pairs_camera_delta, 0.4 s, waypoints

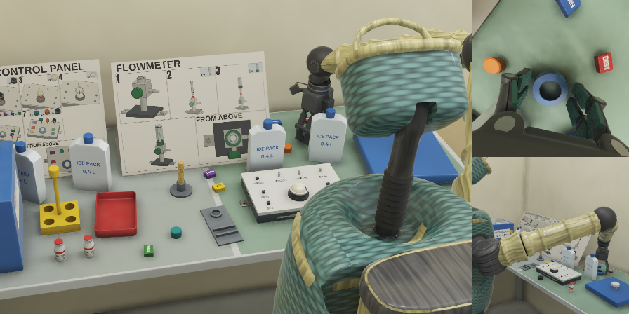R 225 -71 2034, -5 82 57, 69 -38 61, 75. Camera 1109, 4 -82 -57

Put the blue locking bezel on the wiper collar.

position x=-1 y=+0 z=+0 grip=-26
